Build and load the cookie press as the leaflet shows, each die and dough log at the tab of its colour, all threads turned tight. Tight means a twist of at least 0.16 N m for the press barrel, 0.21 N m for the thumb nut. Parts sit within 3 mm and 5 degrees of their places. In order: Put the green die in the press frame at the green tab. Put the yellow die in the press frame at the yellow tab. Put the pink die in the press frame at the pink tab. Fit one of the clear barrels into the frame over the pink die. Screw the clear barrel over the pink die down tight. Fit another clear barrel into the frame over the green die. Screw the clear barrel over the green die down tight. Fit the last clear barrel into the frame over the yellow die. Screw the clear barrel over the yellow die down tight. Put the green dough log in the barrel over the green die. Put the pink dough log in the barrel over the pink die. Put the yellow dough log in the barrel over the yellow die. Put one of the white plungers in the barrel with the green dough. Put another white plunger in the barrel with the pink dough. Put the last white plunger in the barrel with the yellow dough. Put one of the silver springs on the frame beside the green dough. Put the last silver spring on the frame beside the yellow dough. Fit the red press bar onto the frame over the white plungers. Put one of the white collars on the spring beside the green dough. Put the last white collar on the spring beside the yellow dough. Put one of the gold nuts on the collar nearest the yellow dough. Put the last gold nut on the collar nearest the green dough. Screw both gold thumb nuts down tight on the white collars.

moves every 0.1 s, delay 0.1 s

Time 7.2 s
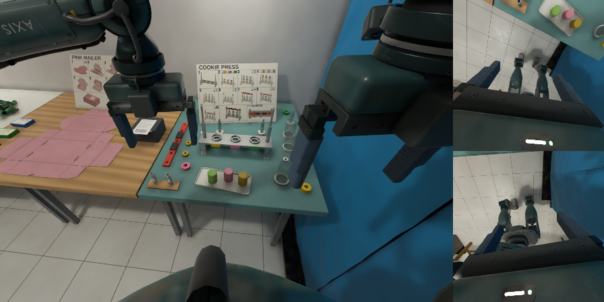C542 R534543286500600501600500508110e596472246 L468559322501600500600499508110e400516291 E496543

hold
B503501502
B510505507
B519511513
B529517520
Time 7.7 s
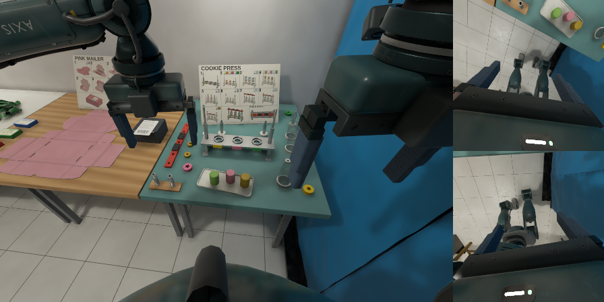C542 R534543286500600501600500508110e596472245 L467559322501600501600499508110e400516292 E496543

B538522526
B545526531
B550529534
B553531537
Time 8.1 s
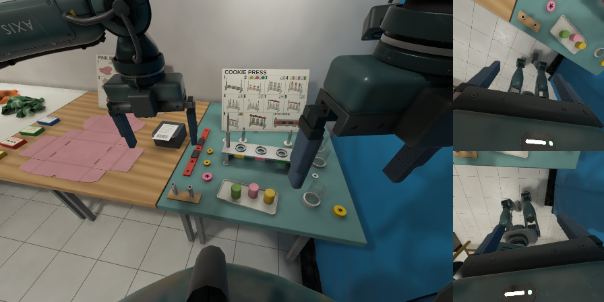C542 R534543286500600501600500508110e598472242 L468559322501600501600499508110e402516290 E496543

B556532539
B556533539
B556533539
B553531537
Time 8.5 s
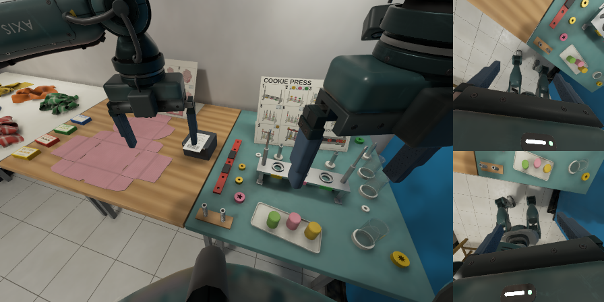C542 R534543286500600501600500508110e598472241 L468559322501600500600499508110e402516290 E496543

B548528534
B542524529
B535520524
B526515519
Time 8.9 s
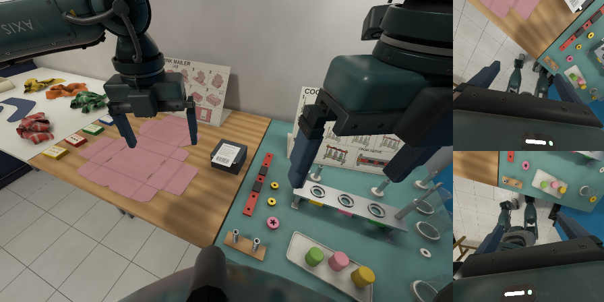C542 R534543286500600500600500508110e597472243 L468559322501600500600499508110e402516290 E496543

B517510512
B508504505
hold
hold
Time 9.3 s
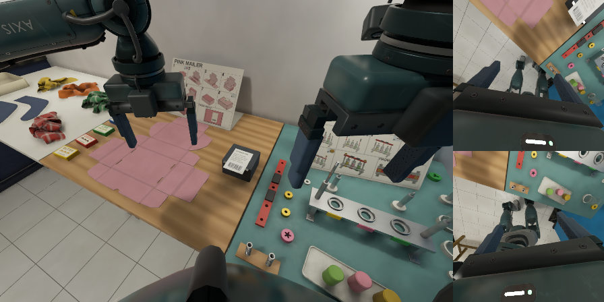C542 R534543286500600500600500508110e596472246 L468559322501600500600499508110e400516291 E496543

hold
hold
hold
hold
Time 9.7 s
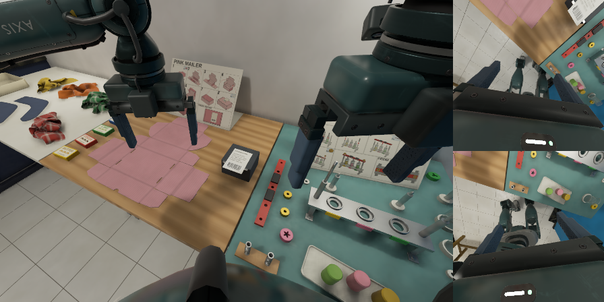C542 R534543286500600501600500508110e596472246 L468559322501600500600499508110e400516291 E496543

hold
E495500
E475502
E444505
E410508
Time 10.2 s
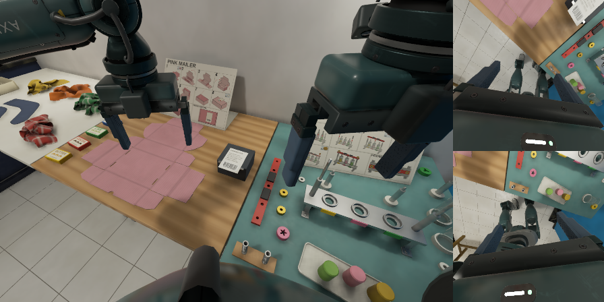C543 R531543288500600501599500514110e595472251 L463559320501600500599499514110e396516286 E493543

E385510
E374511
E379511
E400509
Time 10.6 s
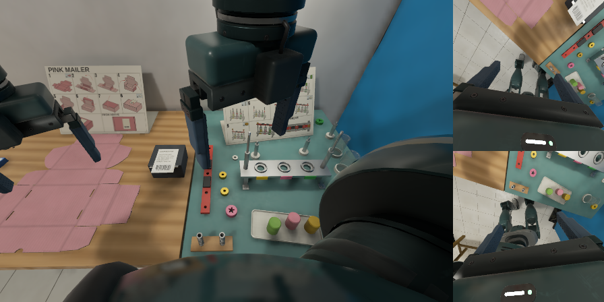C545 R501542296500600501581500558110e574471294 L425558293500600501581499558110e382515232 E465545

E434506
hold
hold
hold
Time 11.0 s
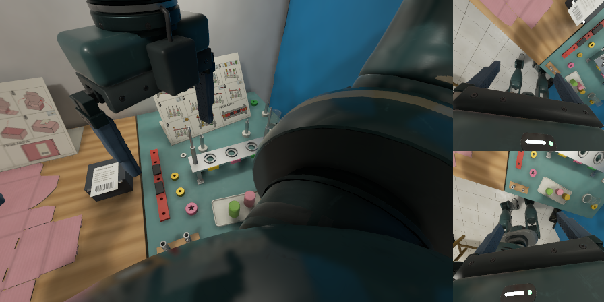C547 R482542294500600501561500579110e553471312 L411558269500600501561499579110e387514199 E449547

hold
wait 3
R500499501
R499498503500501501500
R497495507500503503500
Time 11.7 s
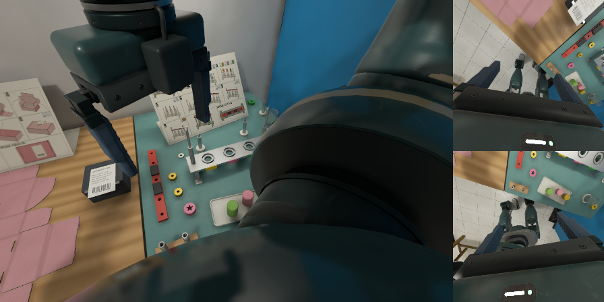C547 R482541294499600501561500579110e552471313 L410557269500600501561499579110e387514198 E448547

R496491511500504504500
R496487515499506506500e513505500
R496484520499507508500e517507499
R496481525499509509500e519509501
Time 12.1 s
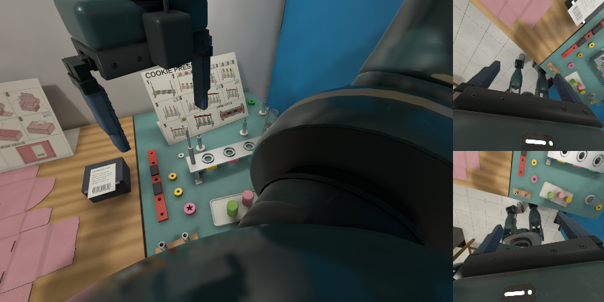C547 R480537300492600500566506574110e556473314 L410558269500600501561499579110e387514198 E448547

R498479530499510510500e521512503
R500477535499512511500e523514503
R503476540498513512500e525517504
R508476544497514513500e525520505
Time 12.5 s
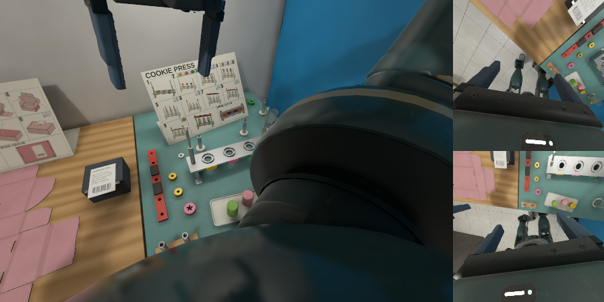C547 R479527313476597500576519562110e566478315 L410558269500600501561499579110e387514198 E448547

R512477548496514513500e526523505
R517480551496515513500e525527507
R521484554495516513500e524530508
R525490556493516512500e522532509
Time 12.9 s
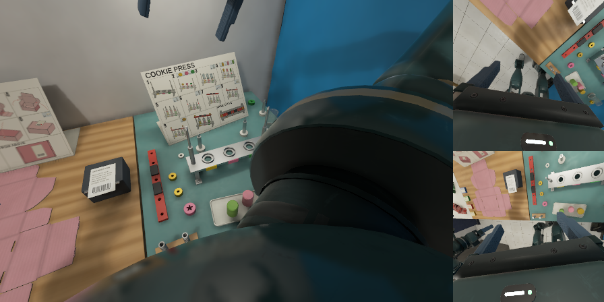C547 R485517335456590501581539543110e577488318 L410558269500600501561499579110e387514198 E448547

R528498557492516512500e519534511
R529506557491515511500e516537513
R529515555490514509500e511538515
R526525554489513507500e507540517
